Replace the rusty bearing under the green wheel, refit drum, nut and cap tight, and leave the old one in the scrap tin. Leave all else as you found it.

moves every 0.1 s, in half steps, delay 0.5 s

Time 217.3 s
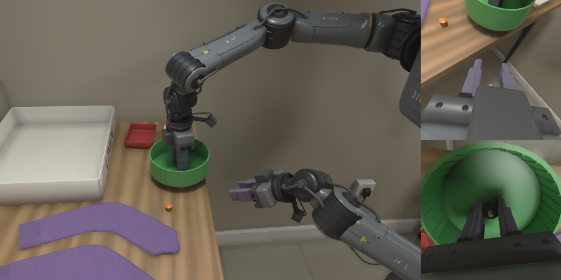C534 R488654445500600500550500414027e548562481 L527650416434556551561500579032e631642336

R502506501500396500500e500504500
R502506501500396500500e500502500
R502506501502396501500e499502504
R502506501502398501500e499504504
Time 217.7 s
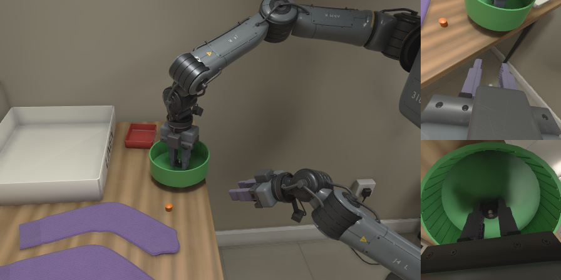C534 R488654445500600500597500474027e548557480 L527650416434556551561500579032e631642336

R502508501500398500500e499506504
R502508501500396500500e499504504
R502508501500396500500e500504500
R502508501500396500500e500502500
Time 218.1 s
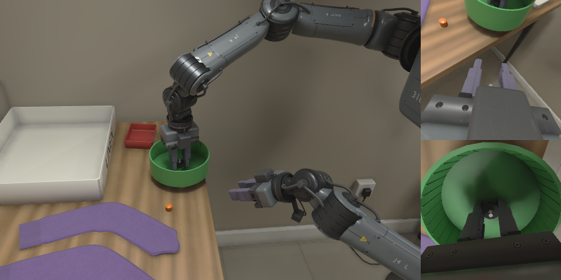C534 R488654445500600500587500550027e548556480 L527650416434556551561500579032e631642336

R502508501500396500500e500504500
R502508501500396500500e500504500
R502508501500396500500e500504500
R502508501500396500500e500502500
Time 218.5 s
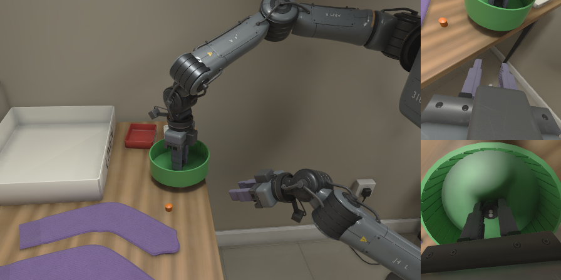C534 R488654445500600500527500596027e548556480 L527650416434556551561500579032e631642336

R502508501500396500500e500504500
R502508501502398501500e500504500
R502508501500404500500e499502502
R502508501500440500500e500504500
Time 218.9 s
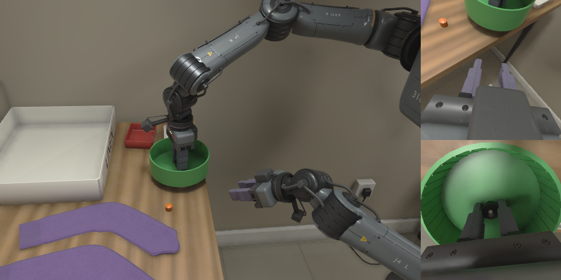C534 R488654445500600500451500587027e548556480 L527650416434556551561500579032e631641336

R502508501502478501500e500506500
hold
hold
R500504500
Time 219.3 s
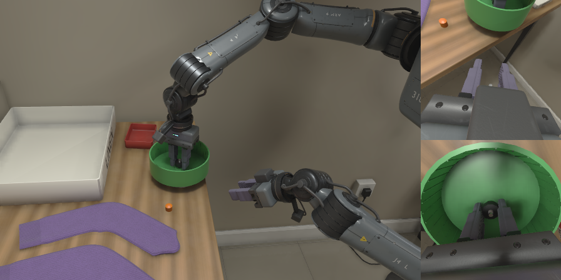C534 R488654445500600500402500520027e548555480 L527650416434556551561500579032e631641336

R500498500500500500513
hold
hold
hold
hold
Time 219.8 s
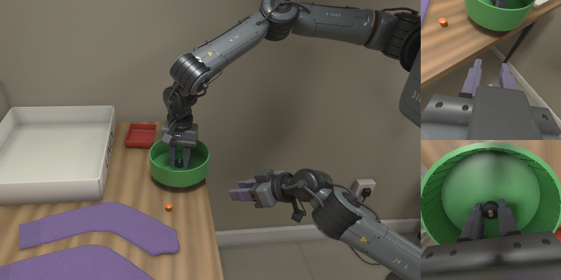C534 R488654445500600500401500511027e548556480 L527650416434556551561500579032e631642336

hold
R500500500500508500500
R500500500500544500500
R500500500500584500500
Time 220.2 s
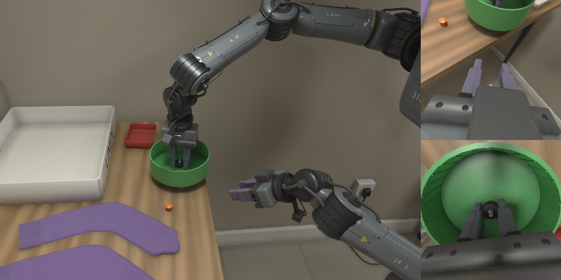C534 R488654445500600500401500511028e548556480 L527650416434556551561500579032e631642336

R500502500500602500500
R500500500500606500500
R500500500500606500500
R500500500500606500500
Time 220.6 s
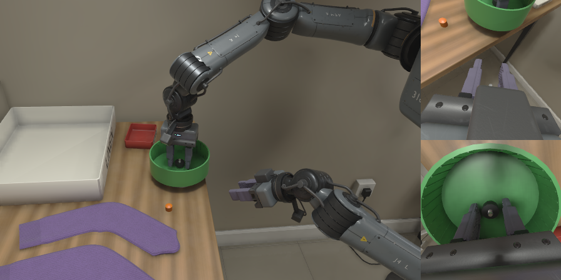C534 R488654445500600500402500518040e548556480 L527650416434556551561500579032e631642336

R500502500500606500500e500506500
R500502500500606500500e500494497
R501498498500606500500
R500498500500606500500e500500500
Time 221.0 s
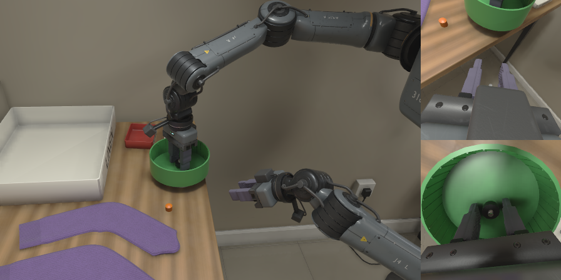C534 R488654445500600500442500581040e548560481 L527650416434556551561500579032e631642336

R500502500500606500500e500496503
R500500500499606502500e500498503 Le500498500
R502500501500606500500e497504500
R500498500500606500500e497498498
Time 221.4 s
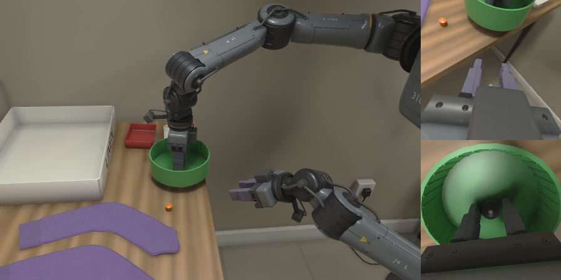C534 R488654445500600500519500598040e548562481 L527650416434556551561500579032e631642336

R501504498500606500500e498504499
R500500500500606500500e501502498
R499500502500606500500e500498497
R498498499499606502500e500496503
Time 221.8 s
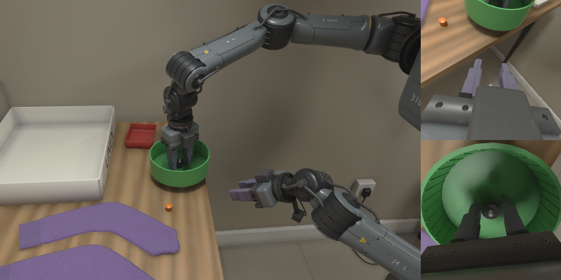C534 R488653445500600500584500554040e548562482 L527649416434556551561500579032e630643337

R500500500499606502500e501498506
R502502501498606499500e499500502
R502502501498606499500
R498498499500598500500e500502497 L500498500
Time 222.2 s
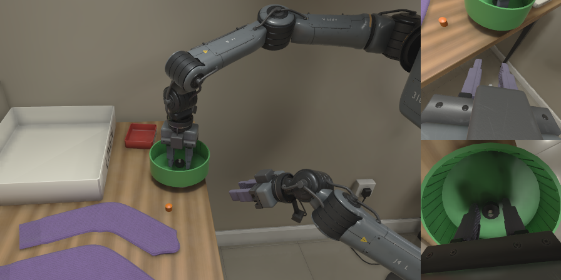C534 R488654445500600501597500477040e548563481 L527650416435556551561500579032e631642336

R500500500500562500500
hold
hold
R500500500500500500500
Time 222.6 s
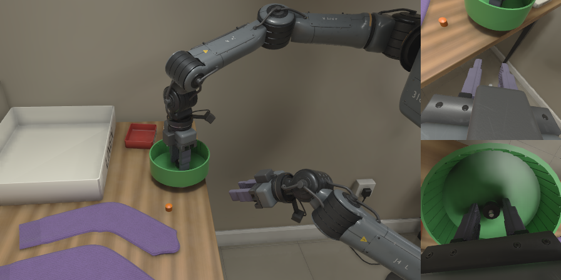C534 R488654445500600500542500409040e548563482 L527650416435556551561500579032e631642336

hold
hold
R498502499
R498504499501500498460
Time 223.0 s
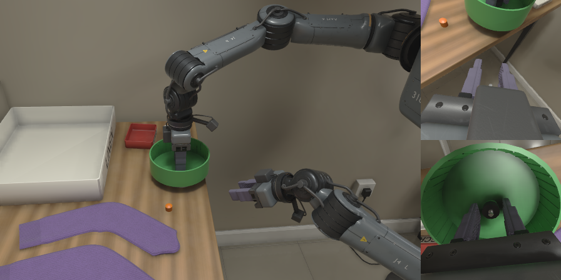C534 R488654445500600500515500401040e548563482 L527650416434556551561500579032e631642336

hold
R500500500
hold
hold
hold
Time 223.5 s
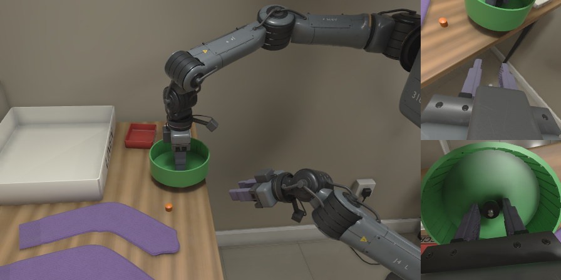C534 R488654445500600500515500401040e548563482 L527650416434556551561500579032e631642336

R500500500500498500500
R502502501500484500500
R502506501500466500500e500490500
R502506501500436500500
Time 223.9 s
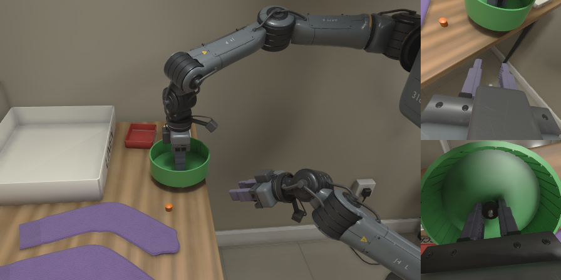C534 R488654445500600500515500401027e548563480 L527650416434556551561500579032e631642336

R502506501500410500500
R502506501500400500500
R502506501500398500500e500480497
R502506501500396500500
R502506501500396500500e500492500
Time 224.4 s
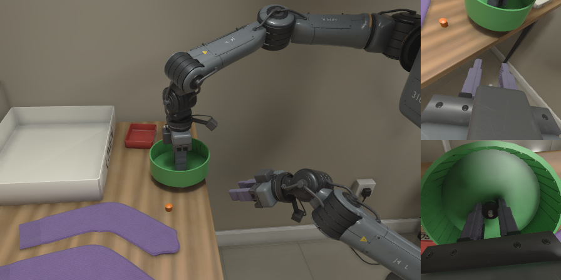C534 R488654445500600500528500404027e548562480 L527650416434556551561500579032e631641336

R500506503500396500500e500500500
R500506503500396500500e501506498
R502506501500396500500e501504498
R502506501500396500500e501504498
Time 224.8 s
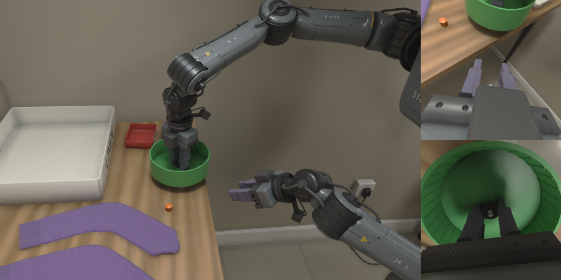C534 R488654445500600500589500454027e548556479 L527650416434556551561500579032e631642336

R502506501500398500500e501504498
R502506501500398500500e501504498
R502506501500396500500
R500506500501396498500e499502492
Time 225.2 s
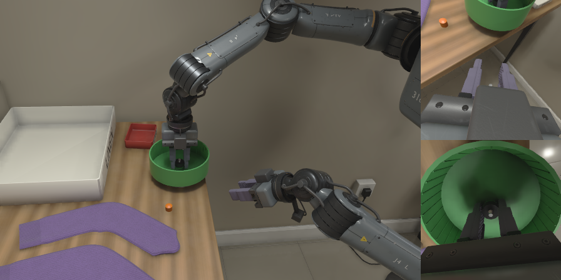C534 R488654445500600500595500530027e548556480 L527650416434556551561500579032e631642336

R500506500501396498500e498510496
R503508500500396500500e501508498
R503508500500396500500e500504500
R503508500501396498500e498502496
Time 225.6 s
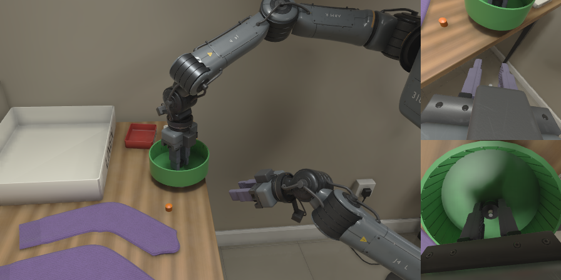C534 R488654445500600500555500583027e548556480 L527650416434556551561500579032e631642336

R503508500501396498500e498504496
R503508500500396500500e500504500
R504508498500396500500e500504500
R504508498500396500500e500504500
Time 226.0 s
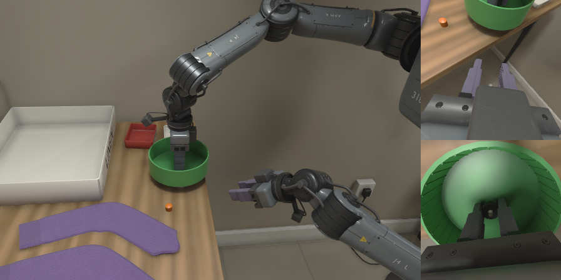C534 R488654445500600500480500598027e548556480 L527650416434556551561500579032e631642336

R504508498500396500500e500506500
R504508498500404500500e501502496
R504508498500440500500
hold
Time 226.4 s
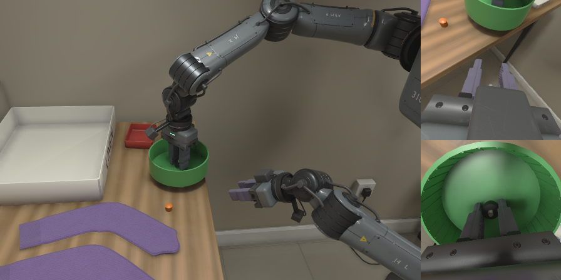C534 R488654445500600500417500556027e548556480 L527650416434556551561500579032e631641336

R504508498500496500500
hold
R504506498
R501498498
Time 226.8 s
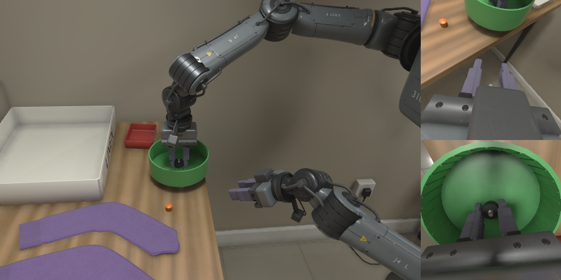C534 R488654445500600500401500483027e548556479 L527650416434556551561500579032e631641336

R500490500500500500513
R497490500
hold
R497496500
hold
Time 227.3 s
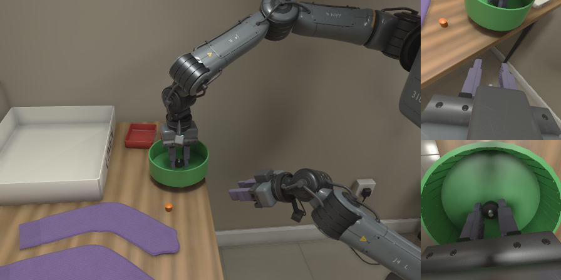C534 R488654445500600500403500474027e548555479 L527650416434556551561500579032e631642336

hold
R500502500500506500500
R500502500500542500500
R500500500500580500500
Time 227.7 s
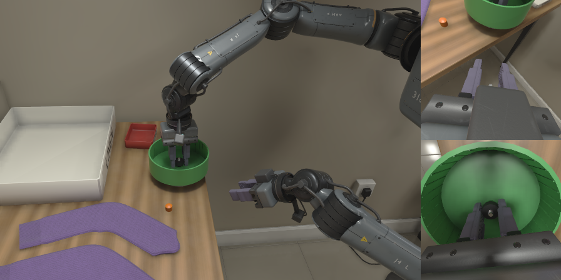C534 R488653445500600500403500474027e548555479 L527650416434556551561500579032e631642336

R500500500500598500500
R500500500501600498500
R500500500500600500500
R501502498500600500500
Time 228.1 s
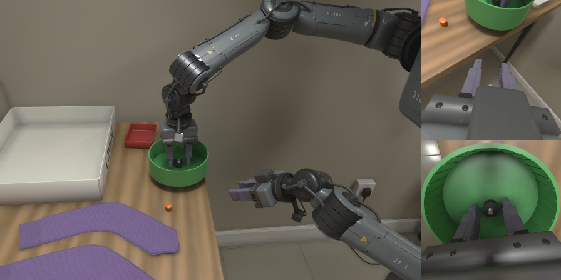C534 R487653445500600500403500476040e548554479 L527650416434556551561500579032e631642336

R502502501500600500500e500508503
R500500500500600500500
R500498500500600500500e502500501
R500502500500600500500e503496500
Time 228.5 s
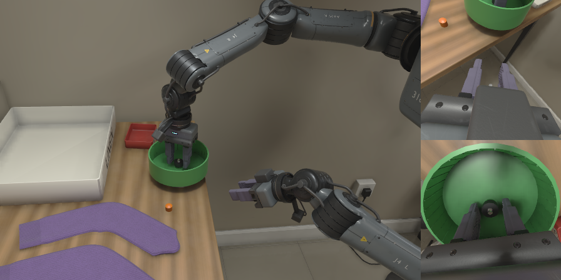C534 R487653445500600500409500542040e548559480 L527650416434556551561500579032e631642336

R500500500500600500500
R500498500500600500500e500500500
R499500502500600500500
R498500499500600500500e497500498
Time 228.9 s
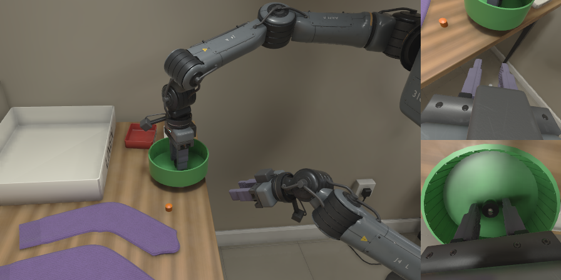C534 R487653445500600500473500596040e548562481 L527650416434556551561500579032e631641336

R502502501501600498500e499494494
R501498498500600500500
R500500500500600500500e499504502
R499500502500600500500e498496499
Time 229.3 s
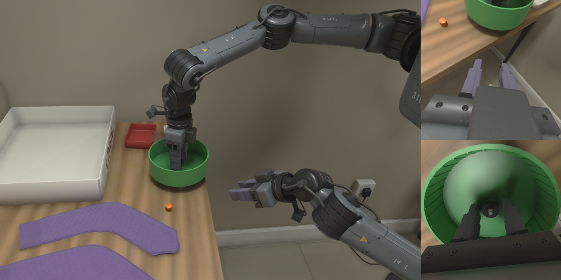C534 R487653445500600500539500592040e548562481 L527650416434556551561500579032e631642336

R500500500500600500500
R501500498500600500500e500496500
R502502501500600500500e500492500
R500500500500602500500 Le499500502
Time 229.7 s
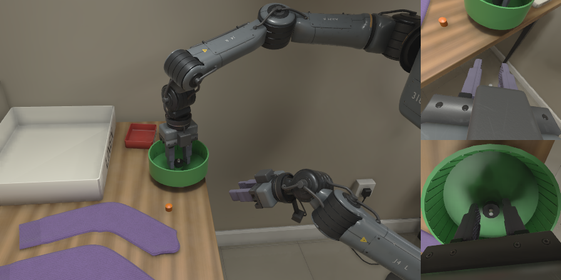C534 R487653445500600500595500531040e548562481 L527650416434556551561500579032e631642336

R499500502500602500500e500502500
R500500500500600500500e500496497 Le498506503
R498496499500600500500e500492497
R502504501500592500500
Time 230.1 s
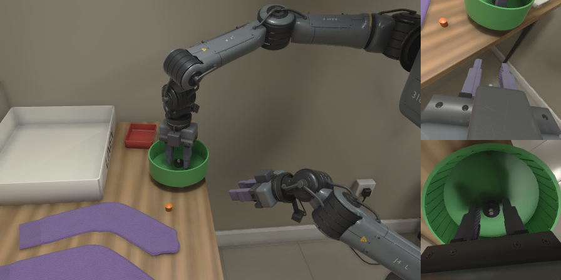C534 R487653445500600500594500466040e548562481 L527650416434556551561500579032e631642336

R500498500500558500500
hold
hold
hold
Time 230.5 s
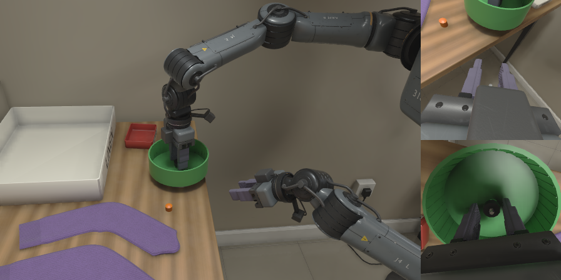C534 R487652445500600500543500410040e548561481 L527650416434556551561500579032e631641336

R500500497e500492497
R501500496500500500460
R501500498
hold
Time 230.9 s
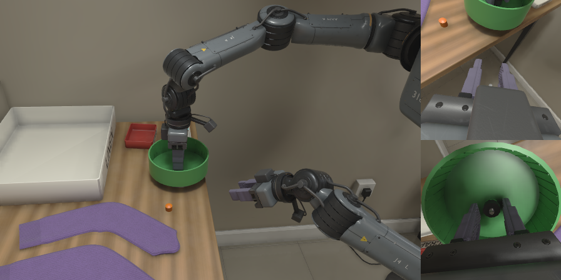C534 R487653445500600500500500400040e548563481 L527650416434556551561500579032e631641336

hold
hold
hold
hold
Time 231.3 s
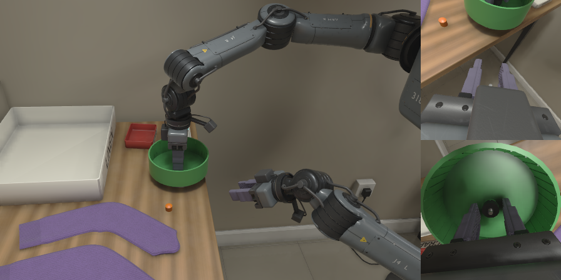C534 R487653445500600500500500400040e548562480 L527650416434556551561500579032e631642336

hold
R500502500500498500500
R500504500500484500500
R500506500500466500500
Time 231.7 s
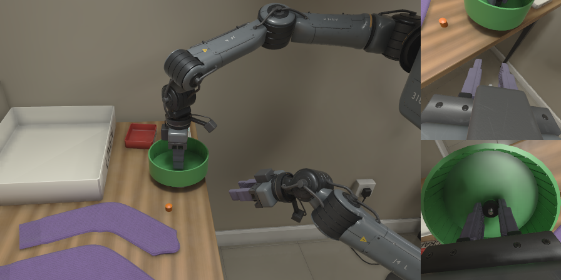C534 R487653445500600500500500400027e548562480 L527650416434556551561500579032e631642336

R502506501499436502500
R502506501499410502500
R502506501500398500500
R503506500500396500500e501478493
R502506501500396500500
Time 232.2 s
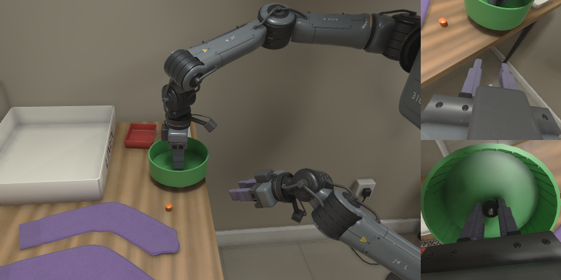C534 R487653445500600500505500400027e548561480 L527650416434556551561500579032e631642336

R502506501502398501500
R502508501502396501500e501500496
R502508501500396500500e500510500
R502508501500396500500e500508500
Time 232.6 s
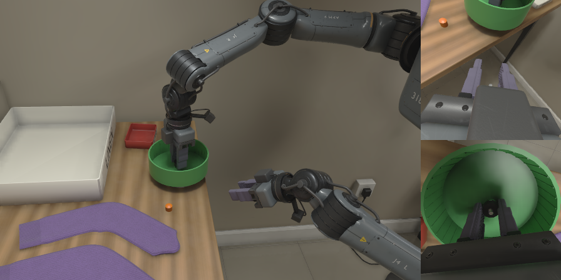C534 R487653445500600500561500421027e548559480 L527650416434556551561500579032e631642336

R502508501502396501500e501504496
R502508501502396501500e500506500
R502508501500396500500e500508500
R502508501500398500500e500504500
